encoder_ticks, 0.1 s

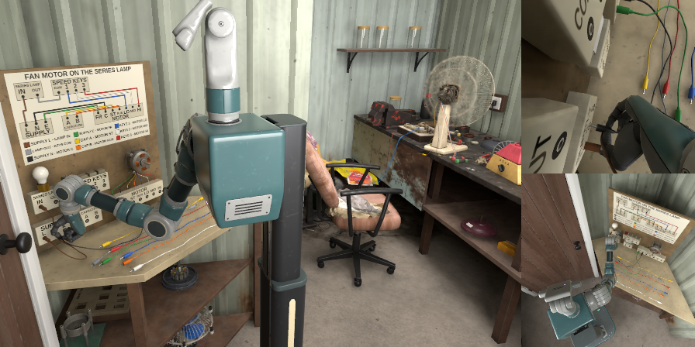R joints 20 19 27 83 1 -94 138, 526 -495 857, 71 -5 -70, -68 -30 -67, 2, tips 17 33 107, 19 55 109, 7 45 63, -10 43 56, -22 42 51. Torso joints 770. Base. Camera 248 788 1520, -31 -88 -35, -94 34 0
2275,2261,2354,2991,2056,974,3619,2,17,33,107,19,55,109,7,45,63,-10,43,56,-22,42,51,770,0,0,2048

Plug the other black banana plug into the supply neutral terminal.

2275,2261,2354,2990,2056,974,3618,0,18,39,105,20,49,106,7,45,63,-10,43,57,-21,42,51,770,0,0,2048
